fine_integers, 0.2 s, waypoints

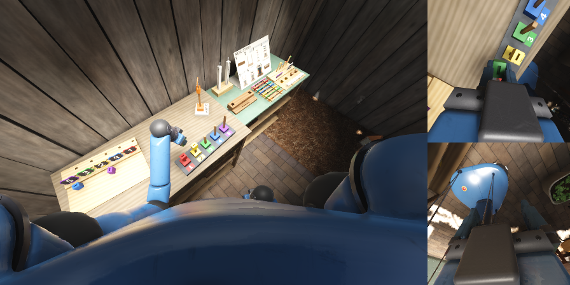R 150 -204 856, 1 0 -100, 0 -100 0, 94. L 486 106 982, 26 -20 -95, -61 -79 0, 25. Base. Camera 95 -9 1648, 47 -7 -88, -14 -99 0
14991,-20446,85572,-31412,16,-83,9400,48559,10636,98161,28375,-9755,4782,2533,0,0,0

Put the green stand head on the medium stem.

14980,-20451,85569,-31407,15,-85,9400,50478,5563,98900,27588,-11176,4673,1464,5,3,0
